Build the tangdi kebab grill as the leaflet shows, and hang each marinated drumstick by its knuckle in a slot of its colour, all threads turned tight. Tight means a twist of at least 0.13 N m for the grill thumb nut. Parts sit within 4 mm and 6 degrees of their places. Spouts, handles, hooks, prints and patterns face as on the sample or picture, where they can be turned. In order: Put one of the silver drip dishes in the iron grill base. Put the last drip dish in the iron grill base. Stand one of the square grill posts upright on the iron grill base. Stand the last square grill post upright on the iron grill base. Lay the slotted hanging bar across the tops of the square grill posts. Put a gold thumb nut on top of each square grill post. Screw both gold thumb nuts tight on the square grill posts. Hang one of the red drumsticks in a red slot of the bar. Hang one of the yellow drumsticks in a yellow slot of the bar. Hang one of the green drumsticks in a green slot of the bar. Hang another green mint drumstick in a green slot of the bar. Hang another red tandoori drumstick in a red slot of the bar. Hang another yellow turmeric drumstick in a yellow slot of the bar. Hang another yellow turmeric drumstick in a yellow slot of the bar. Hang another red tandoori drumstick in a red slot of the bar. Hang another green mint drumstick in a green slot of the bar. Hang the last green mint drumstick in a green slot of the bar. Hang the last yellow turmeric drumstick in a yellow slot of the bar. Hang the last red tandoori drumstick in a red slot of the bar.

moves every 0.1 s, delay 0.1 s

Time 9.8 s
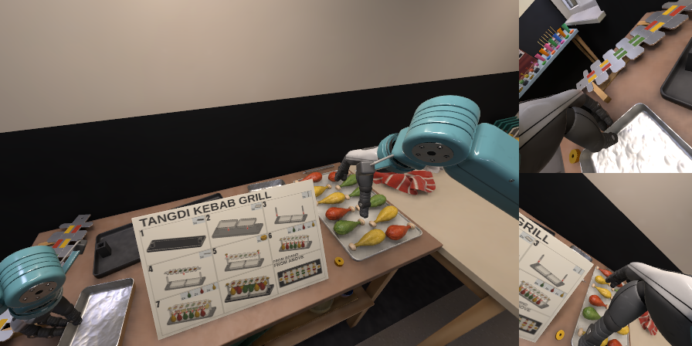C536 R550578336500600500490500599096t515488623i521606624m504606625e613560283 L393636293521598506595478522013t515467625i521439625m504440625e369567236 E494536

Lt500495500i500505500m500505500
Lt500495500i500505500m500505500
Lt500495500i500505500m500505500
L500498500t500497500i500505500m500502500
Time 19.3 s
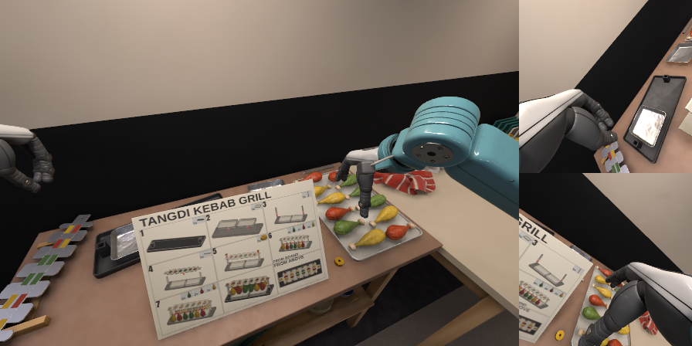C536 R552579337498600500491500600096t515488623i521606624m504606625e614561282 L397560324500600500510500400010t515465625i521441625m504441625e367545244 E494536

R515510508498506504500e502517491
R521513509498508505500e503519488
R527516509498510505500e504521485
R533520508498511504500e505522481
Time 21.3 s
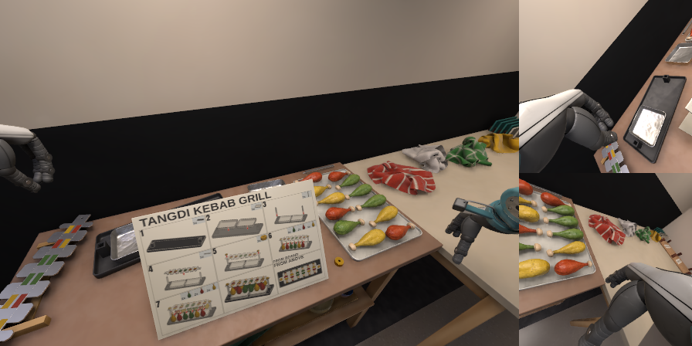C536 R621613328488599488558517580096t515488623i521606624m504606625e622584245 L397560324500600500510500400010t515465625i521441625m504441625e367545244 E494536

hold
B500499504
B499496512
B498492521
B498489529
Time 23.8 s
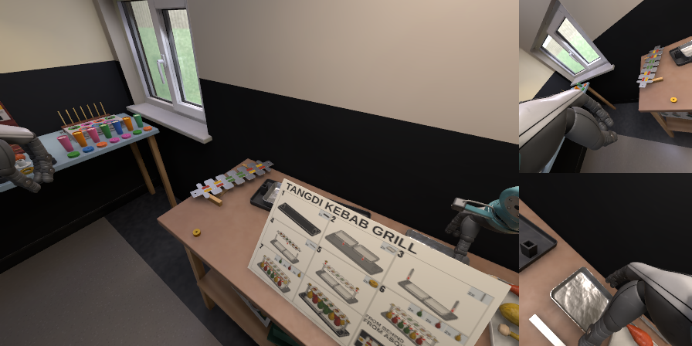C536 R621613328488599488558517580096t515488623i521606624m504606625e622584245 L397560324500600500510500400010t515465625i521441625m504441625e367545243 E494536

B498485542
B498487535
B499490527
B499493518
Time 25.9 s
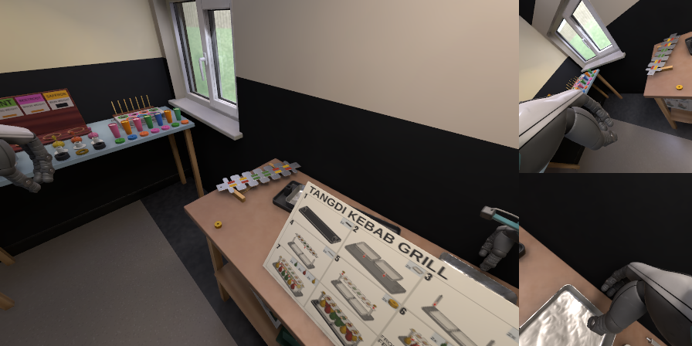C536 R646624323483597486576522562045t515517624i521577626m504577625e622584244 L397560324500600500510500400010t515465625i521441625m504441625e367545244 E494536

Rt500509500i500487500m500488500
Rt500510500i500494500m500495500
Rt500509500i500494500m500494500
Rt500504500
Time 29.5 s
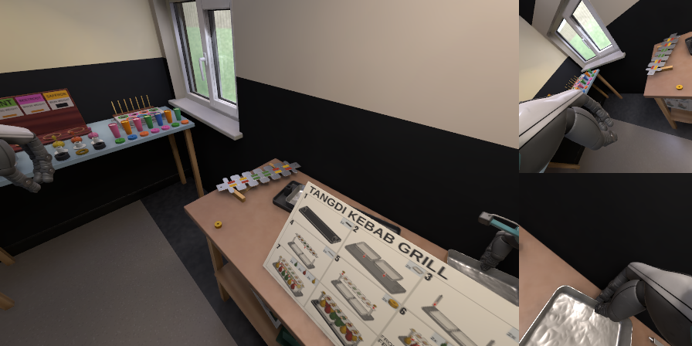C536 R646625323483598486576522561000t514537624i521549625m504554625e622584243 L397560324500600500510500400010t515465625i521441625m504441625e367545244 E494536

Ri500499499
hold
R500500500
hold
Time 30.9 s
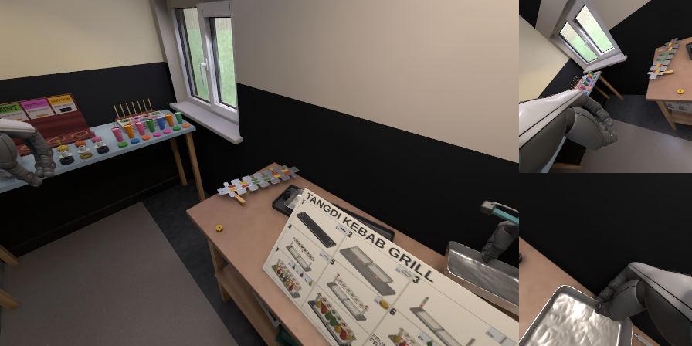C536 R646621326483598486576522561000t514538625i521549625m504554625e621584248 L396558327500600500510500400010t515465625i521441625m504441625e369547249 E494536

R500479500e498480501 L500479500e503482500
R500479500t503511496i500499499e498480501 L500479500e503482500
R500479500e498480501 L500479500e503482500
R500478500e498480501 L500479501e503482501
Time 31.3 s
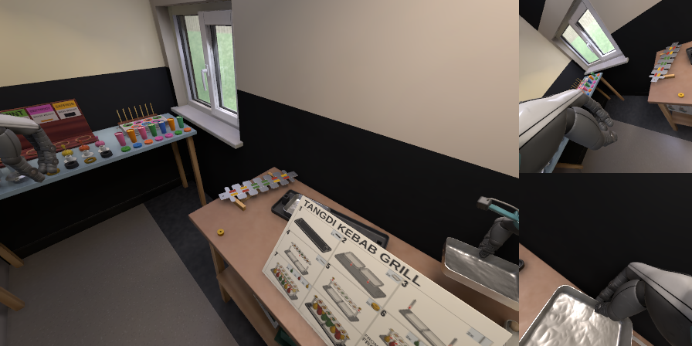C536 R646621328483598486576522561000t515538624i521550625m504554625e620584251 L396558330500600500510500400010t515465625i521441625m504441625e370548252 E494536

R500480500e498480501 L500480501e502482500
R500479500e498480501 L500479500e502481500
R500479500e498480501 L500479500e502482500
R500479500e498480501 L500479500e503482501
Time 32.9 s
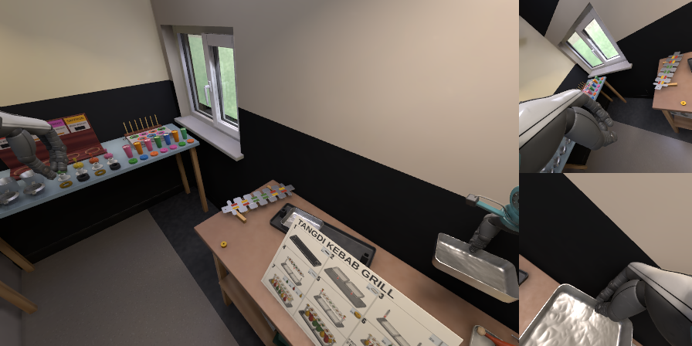C536 R645624333483598486576522561000t515538624i521550625m504554625e616588256 L396561335500600500510500400010t515465625i521441625m504441625e373555257 E494536

B513510509
B525519518
B535528525
B541533529
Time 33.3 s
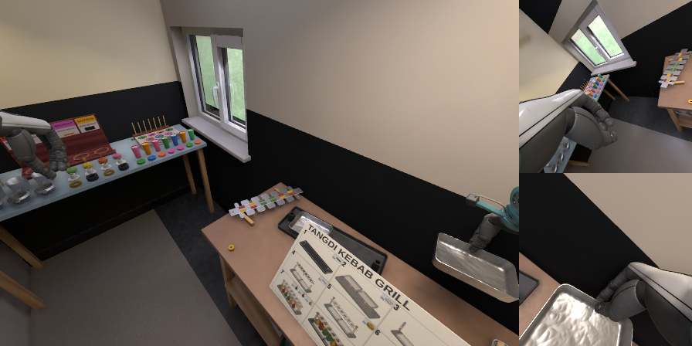C536 R645624333483598486576522562000t515538624i521550625m504554625e616588256 L395560335500600500510500400010t515465625i521441625m504441625e372555258 E494536

B541533529
B535528525
B525520518
B513510509
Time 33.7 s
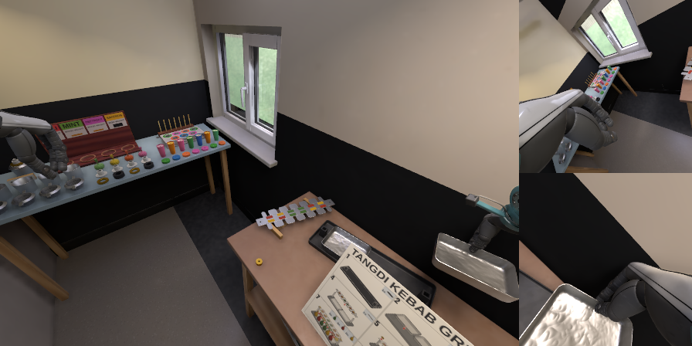C537 R646623333483598486576522561000t515538624i521550625m504554625e617588255 L396561335501600500510500400010t515465625i521441625m504441625e373555257 E494536

hold
hold
hold
hold
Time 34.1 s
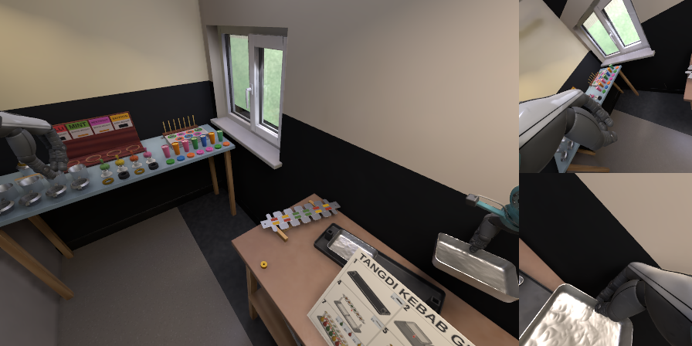C536 R645624333483598486576522561000t515538624i521550625m504554625e616588257 L395560335500600500510500400010t515465625i521441625m504441625e372555258 E494536

hold
hold
hold
hold
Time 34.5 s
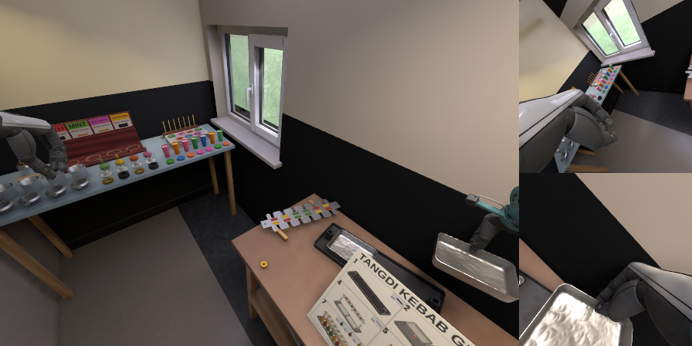C536 R645624333483598486576522561000t515538624i521550625m504554625e616588256 L396561335500600500510500400010t515465625i521441625m504441625e372555257 E494536

hold
R495511504500501500500
R491524509500502500500
R486537513500503499500
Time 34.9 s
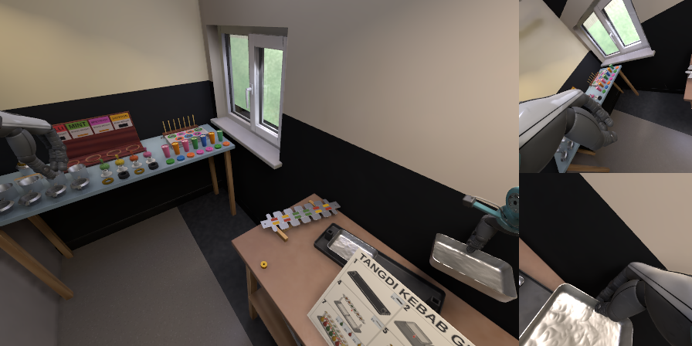C536 R643628335483598486577522560000t515538624i521550625m504554625e615590257 L396561335500600500510500400010t515465625i521441625m504441625e373555257 E494536

R482543516500503499500t504511497
R480548518500504499500
R480549518500504499500
R480549518501504499500
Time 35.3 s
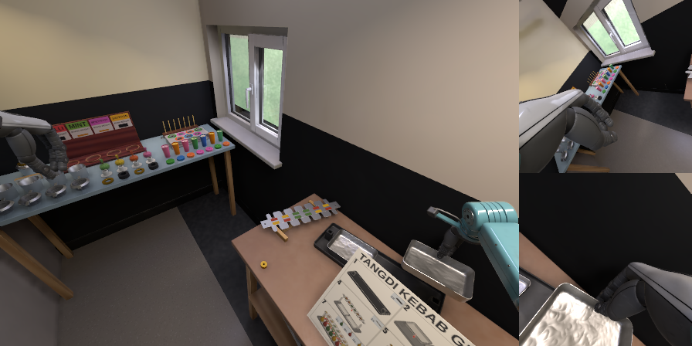C536 R636648342483598487580522556000t516538624i521550625m504554625e606596263 L396561335500600500510500400010t515465625i521441625m504441625e373555257 E494536

R481549517501504499500
R485547514
R489544510500502499500
R494537505
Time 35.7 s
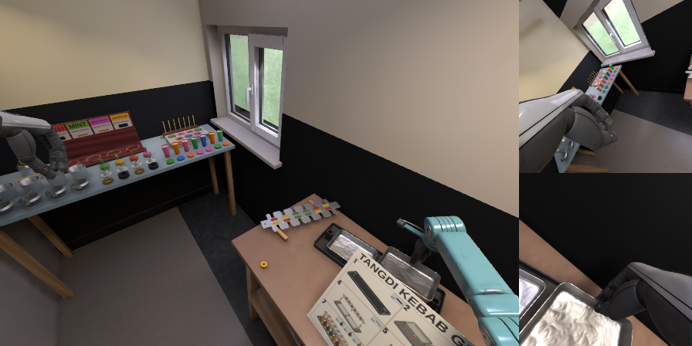C536 R629669348483598487583521552000t516538624i521550626m504554625e596598272 L396561335500600500510500400010t515465625i521441625m504441625e373555257 E494536

R498528502
R501516500
hold
Rt502511496m500499500
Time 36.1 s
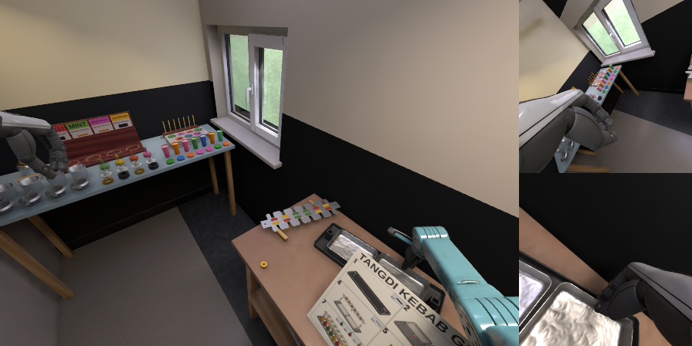C536 R629675348484598488583520552000t516538624i521550626m504554625e593596277 L396561335500600500510500400010t515465625i521441625m504441625e373555257 E494536

hold
hold
hold
hold
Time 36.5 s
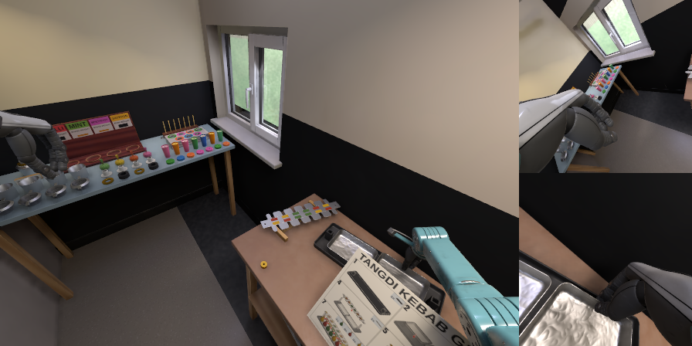C536 R629675348484598488583520552000t515539624i521550626m504554625e593597277 L396561335500600500510500400010t515465625i521441625m504441625e373555257 E494536

R500501500501499500500
R500502499502498500500
R500503499502497500500
R501503499502497500500
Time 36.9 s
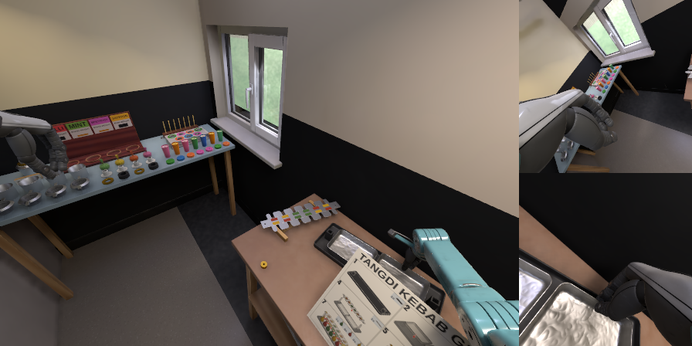C536 R629676348484598489581519555000t515539624i521550626m504554625e594597275 L396561335500600500510500400010t515465625i521441625m504441625e373555257 E494536

R501503499502497501500
R500503499
R500503499501498500500
R500503499502497500500t502508497i500499499m500498499
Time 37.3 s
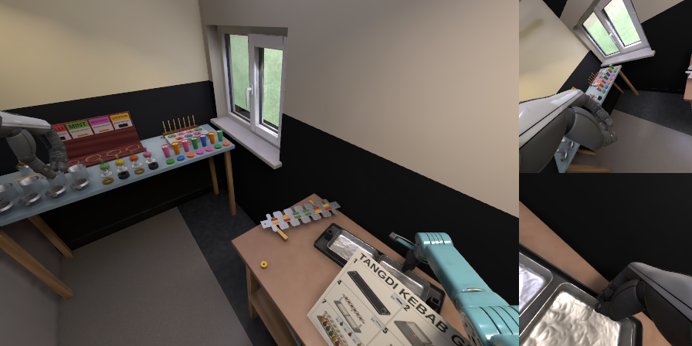C536 R629677348484598491579518558000t515539624i521551626m504554625e594598274 L396561335500600500510500400010t515465625i521441625m504441625e373555257 E494536

Rt501503499m500499500
Rt500499500i500501500m500501500
Rt500499500i500502501m500502500
Rt500499500i500503501m500503500
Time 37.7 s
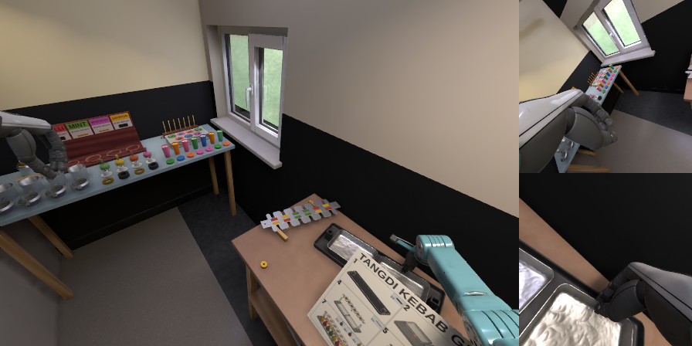C536 R629678348484598492578518560002t515536625i521550626m504555625e594599273 L396561335500600500510500400010t515465625i521441625m504441625e373555257 E494536

Rt500499500i500505501m500504500
Rt501498500i500505501m500504501
Rm500504501
Ri500504500m500504501
Rt500501499m500505501
Rt500502499
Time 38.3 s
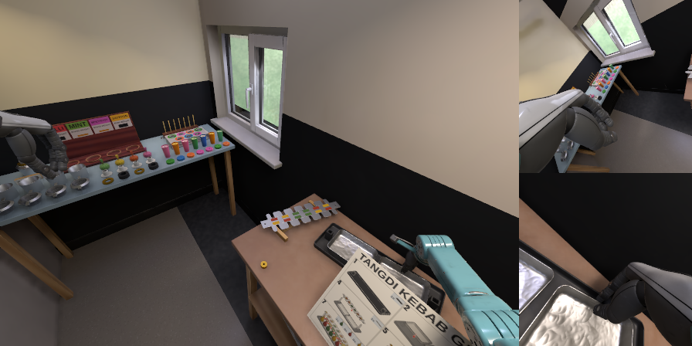C536 R629677348484598492578518560005t515535624i520551626m504558624e595599273 L396561335500600500510500400010t515465625i521441625m504441625e373555257 E494536

Rt500502500m500505502
R501499500t499500500i500506501m500506502
R501490501t500499500i500510500
R500480500i501514501m500506502
R500476500i501509500m499500500
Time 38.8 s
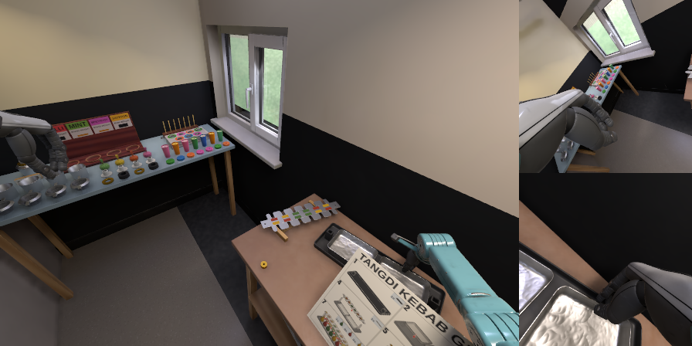C536 R629673348484598492578517560011t515534624i520558626m504563626e596599270 L396561335500600500510500400010t515465625i521441625m504441625e373555257 E494536

R500479499i501502499m500497499
R500487500i500497499m500496499
hold
hold
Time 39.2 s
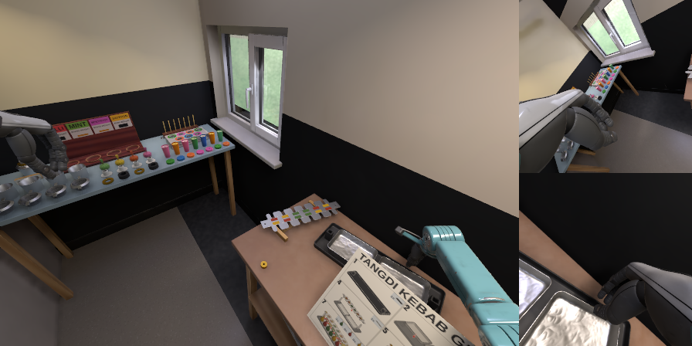C536 R629667348484598492578518560010t515534624i521559626m504560625e598599268 L396561335500600500510500400010t515465625i521441625m504441625e373555257 E494536

hold
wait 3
R500500501499497500500
R500500501498494500500
R500500502497490501500
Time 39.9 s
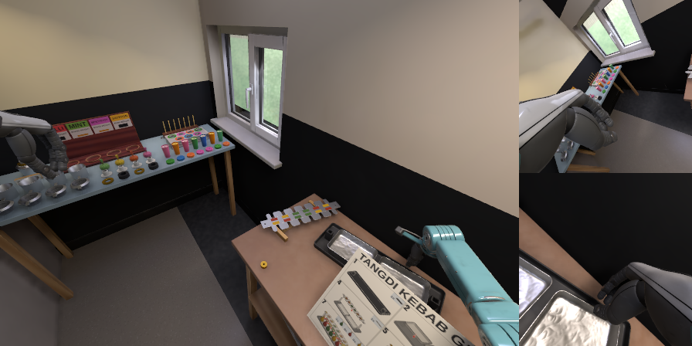C536 R629668348484598490576518563010t515534624i521559626m504560625e598599269 L396561335500600500510500400010t515465625i521441625m504441625e373555257 E494536

R500500502497488501500
R500500502497490501500
R500501501498493501500
R500500501499496500500
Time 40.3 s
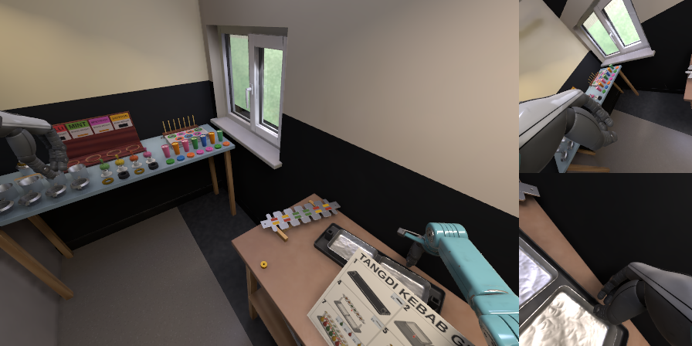C536 R629668348485598484566522572010t515534624i521559626m504560625e599597271 L396561335500600500510500400010t515465625i521441625m504441625e373555257 E494536

hold
hold
hold
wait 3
R500511498500500501500
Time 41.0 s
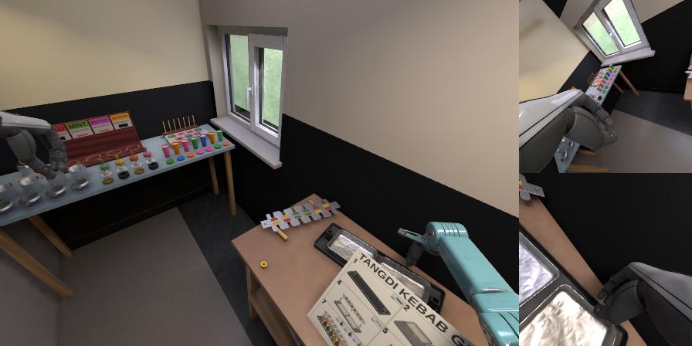C536 R629668348485598483565522573010t515534624i521559626m504560625e599597271 L396561335500600500510500400010t515465625i521441625m504441625e373555257 E494536

R499521497
R498525498
R499522499
R500514500
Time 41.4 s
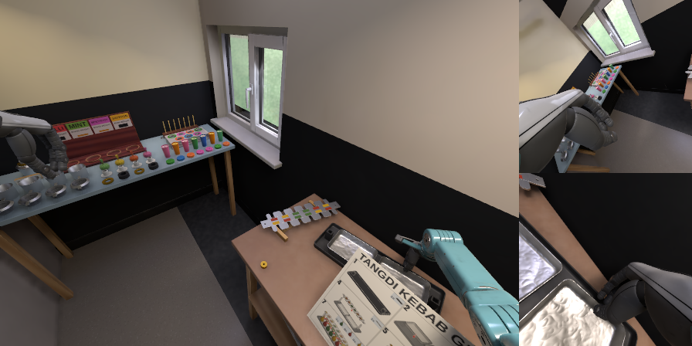C536 R629677347484597483565523573010t515534624i521559626m504560625e596596275 L396561335500600500510500400010t515465625i521441625m504441625e373555257 E494536

R500505500
hold
Rt500501500i500498500m500499501
Rt500503500i500496500m500497501
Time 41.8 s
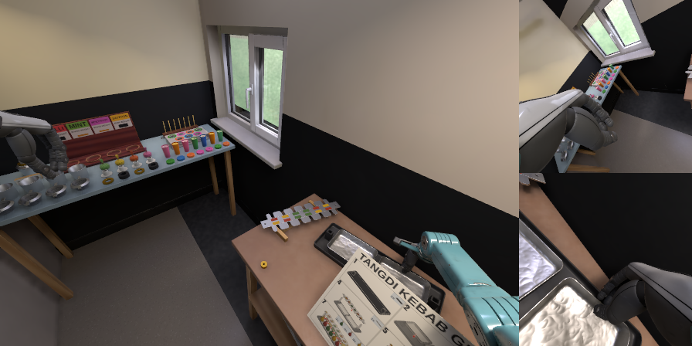C536 R629677348485597484565522573008t515534624i521558625m504557624e595595277 L396561335500600500510500400010t515465625i521441625m504441625e373555257 E494536

Ri500496500m500497501
Rt500503500i500495500m500497501
Rt500503500i500495500m500497500
Rt499504500m500501500
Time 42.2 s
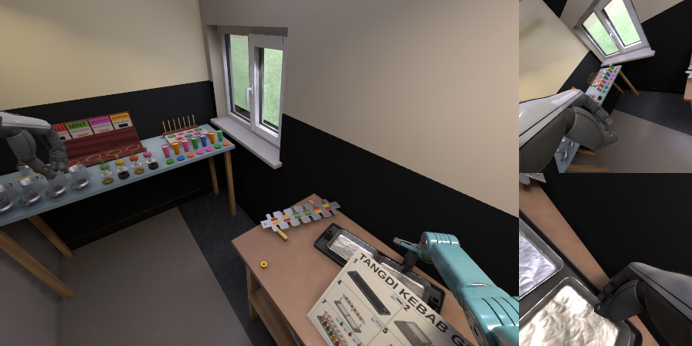C536 R629678348485597483565523573001t516537624i521553626m504553625e595595277 L396561335500600500510500400010t515465625i521441625m504441625e373555257 E494536

Rt500502499i500499499m500500499
Rt500506498i500497498m500498499
Rt501508497i500495497m500497499
R501500501500502500500
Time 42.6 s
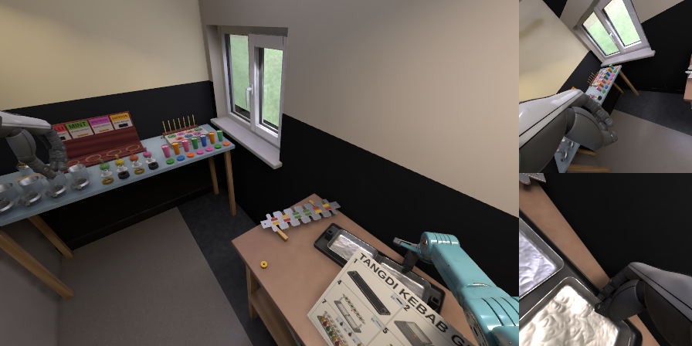C536 R629678347485597483565523573000t515538624i521552625m504552625e595595276 L396561335500600500510500400010t515465625i521441625m504441625e373555257 E494536

R501500502500504500500i499495498m500497499
R501500502500504500500
R501500502500504500500
hold
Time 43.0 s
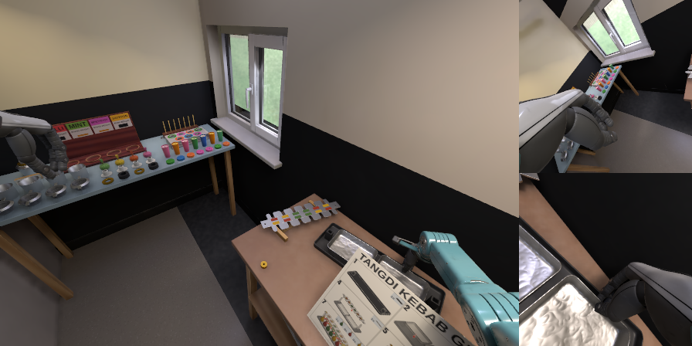C536 R630678348484597484569523569000t516538624i521552625m504551625e595594278 L396561335500600500510500400010t515465625i521441625m504441625e373555257 E494536

hold
hold
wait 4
R500500500500498500500
R500500500500496500500
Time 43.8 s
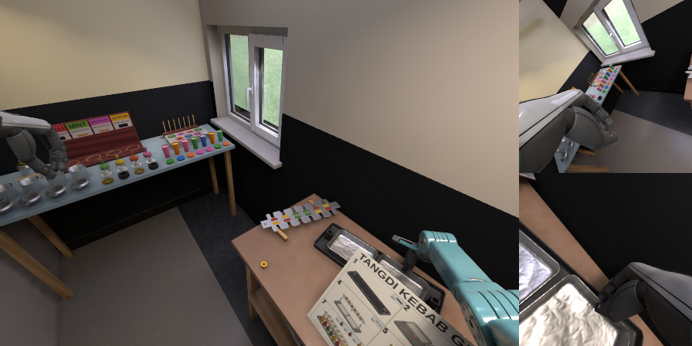C536 R630678348484597484569523569000t516538624i521552625m504551625e595594278 L396561335500600500510500400010t515465625i521441625m504441625e373555257 E494536

R500500500500496500500
R500500500500496500500t500506499i500496499m500499500
Rt500502500i500499500
Rt500499500i500501500m500501500
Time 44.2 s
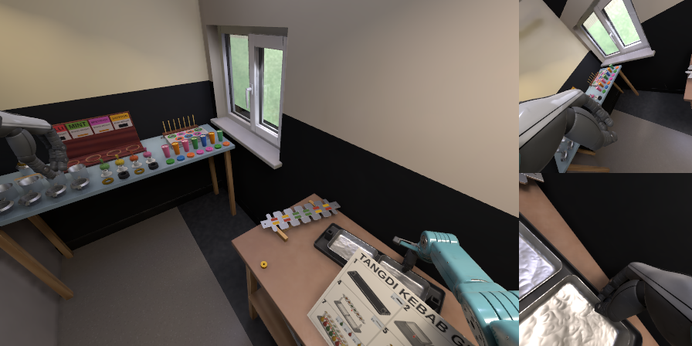C536 R630678348485597483565523573000t515538624i521553625m504551625e595594278 L396561335500600500510500400010t515465625i521441625m504441625e373555257 E494536

Ri500501500m500502500
Rt500498500i500502500m500503500
Rt500498500
hold
Rt500500499
R500499500i500502500m500504501
R500490500m500505501
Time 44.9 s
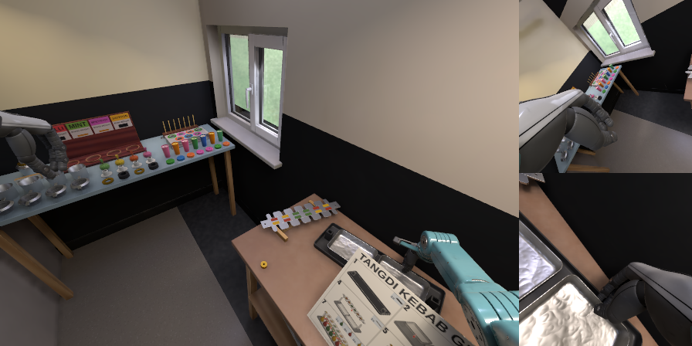C536 R630677348485597483565523573005t515536623i521556625m504555625e595594278 L396561335500600500510500400010t515465625i521441625m504441625e373555257 E494536

R501480500
R502476502t500499501i500503500m500504500
R502478503
R501487502t500499501
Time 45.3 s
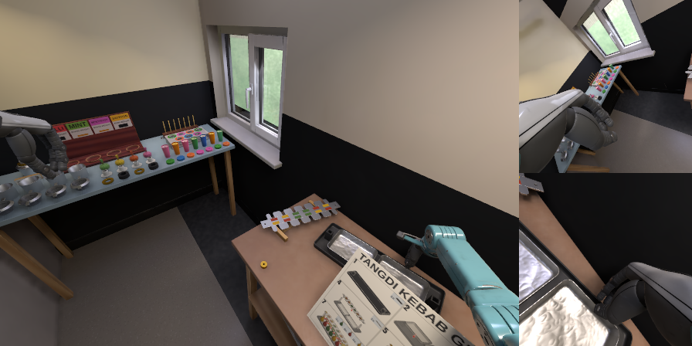C536 R630669349485597483565522573009t515535624i521558625m504559625e598596273 L396561335500600500510500400010t515465625i521441625m504441625e373555257 E494536

R501495501t500499500
Ri500501500
hold
hold
hold
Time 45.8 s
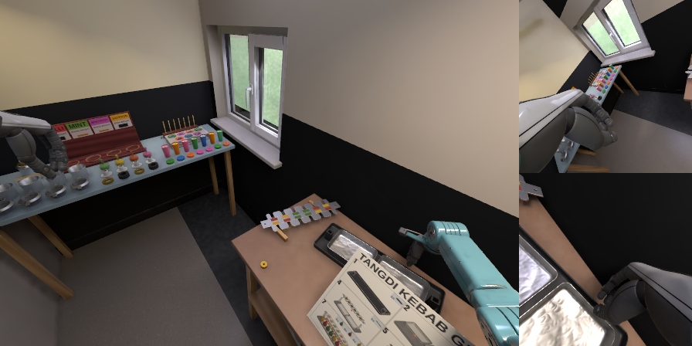C536 R630668349485597483565523573011t515534624i521560625m504560625e599596273 L396561335500600500510500400010t515465625i521441625m504441625e373555257 E494536

hold
Rt500499501i500503501
Rt499489502i499514503m500494496
Rt499473502i497530502m501482476
Rt500461499i496539498m502483459
Rt501464497i496532496m502492458
Ri497518496m501500475
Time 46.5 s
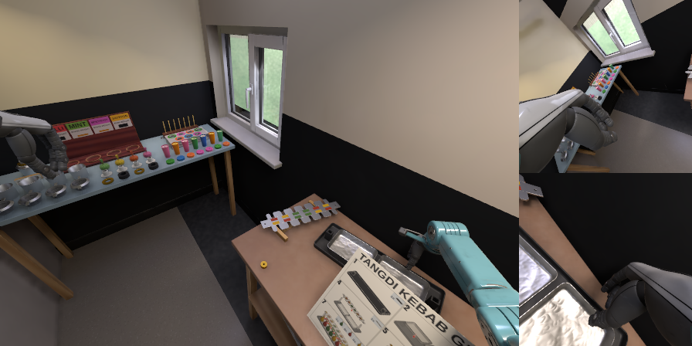C536 R630668349485597483565523573048t515504626i518594627m505541593e599596273 L396561335500600500510500400010t515465625i521441625m504441625e373555257 E494536

Ri498507498
Rm500501496
hold
R497496499502499499500t500509501i500495501
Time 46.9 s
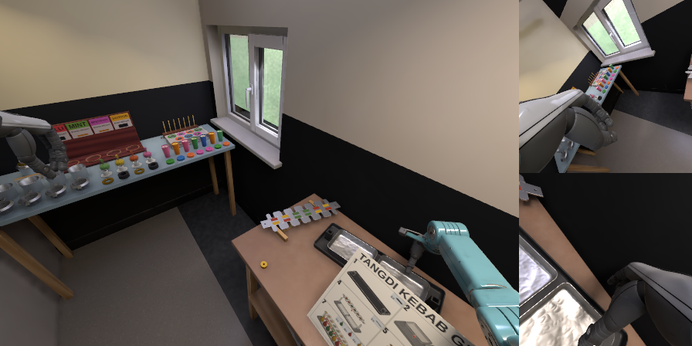C536 R630668349485597483565523573071t515488623i515606624m506543576e599596273 L396561335500600500510500400010t515465625i521441625m504441625e373555257 E494536

R493488497504497498500t500511501i500489502m500500499
R488479493505495496500t500513501i500489501
R483472491507494494500t500512500i500488500e513510463
R481472491507494494500t500512500i500488500
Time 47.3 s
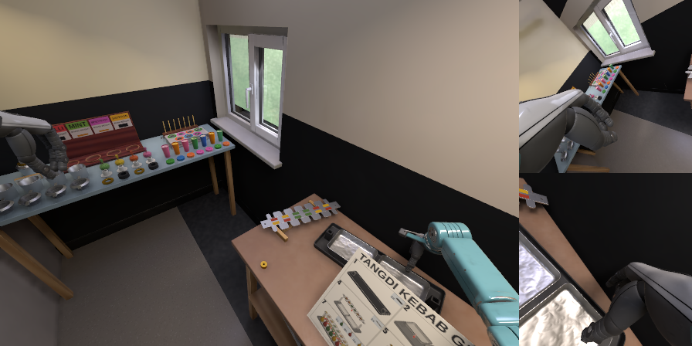C536 R627662347490599488562515577054t516500625i515594625m506544574e602600261 L396561335500600500510500400010t515465625i521441625m504441625e373555257 E494536

R484477493506494496500t500512500i500488500
R490485496504496498500t500513500i500487500
Rt500511500i500488500
R499499500t500509500i500488500
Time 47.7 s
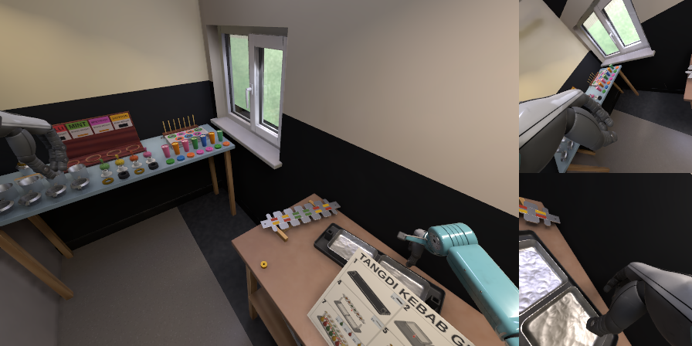C536 R621653345496600496557506582031t516515625i515579625m506544574e604601254 L396561335500600500510500400010t515465625i521441625m504441625e373555257 E494536

R500500501500500500500t500508500i500495500
Rt500502500i500495500
Rt500503500i500497500
Rt500501500i500498500
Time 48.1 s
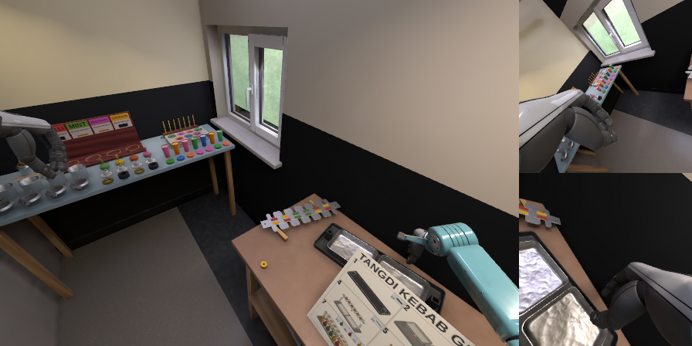C536 R621653345496600496557506582019t516523625i516570625m506544574e604601254 L396561335500600500510500400010t515465625i521441625m504441625e373555257 E494536

Rt500506499i500494499m500500498
Rt500501500i500499500m500499500 B498498498
Rt500505499i500495499m500500499 B490492491
Rt499500500i499501500m500500501 B478484480
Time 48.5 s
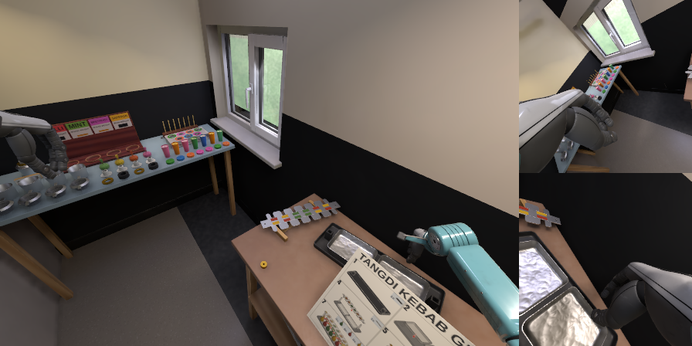C537 R622653345496600496557506582014t516526624i516567625m506543573e606601252 L396561335500600500510500400010t515465625i521441625m504441625e374555257 E494536

B466475470
B459470463
Rt500499500 B456468461
B458470463
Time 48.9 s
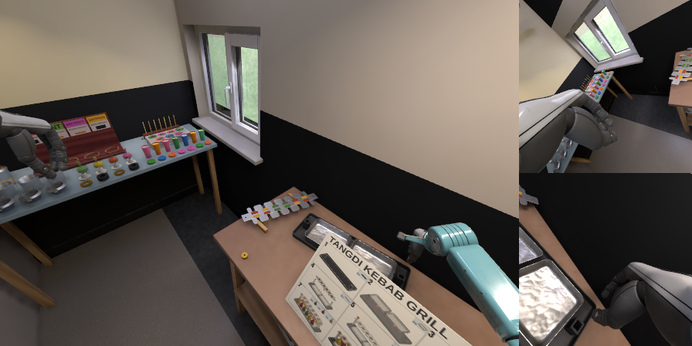C536 R621653345496600496557506582014t515526624i515567625m506543574e606601251 L395560335500600500510500400010t515465625i521441625m504441625e375555257 E494536

B465475469
B477482478
B489491490
B494494494
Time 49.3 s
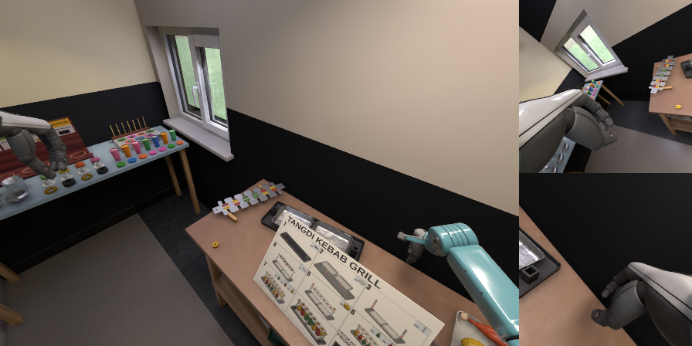C536 R621653346496600496557505582015t515526624i515567625m506543574e604601255 L395560335500600500510500400010t515465625i521441625m504441625e372555258 E494536

B489487487
B478475475
B468465466
B463460461
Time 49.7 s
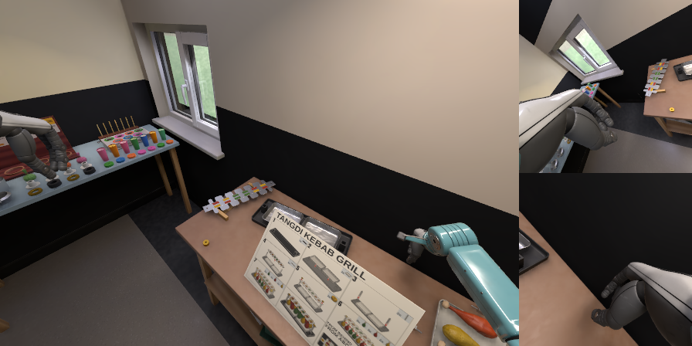C537 R622653345497600495557506582015t515526624i515567625m506543574e608601250 L396561335501600500510500400010t515465625i521441625m504441625e377555257 E494536

B463460462
B467465466
B475473474
B486485485
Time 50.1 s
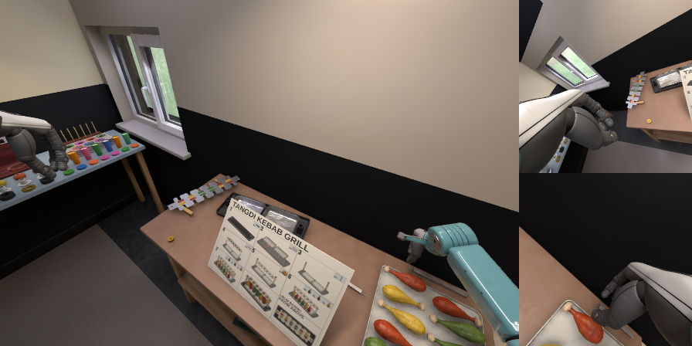C536 R621653345496600496557506582015t515526624i515567625m506543574e606601253 L395560335500600500510500400010t515465625i521441625m504441625e374555258 E494536

hold
hold
hold
hold
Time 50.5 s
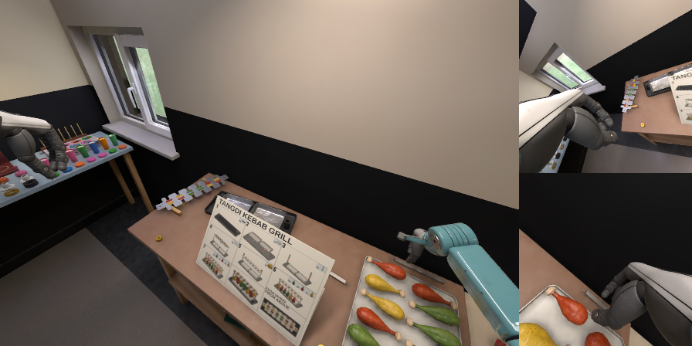C537 R622653345496600496557506582015t515526624i515567625m506543574e605601254 L396561335500600500510500400010t515465625i521441625m504441625e374555257 E494536

hold
hold
hold
hold
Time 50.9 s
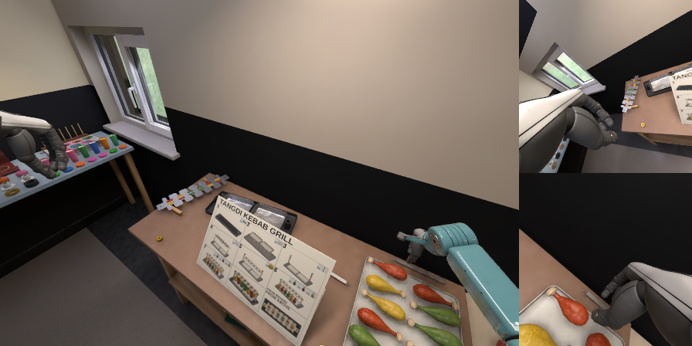C536 R621653345496600496557506582015t515526624i515567625m506543574e604601254 L396561335500600500510500400010t515465625i521441625m504441625e372555257 E494536

hold
hold
hold
L499502500
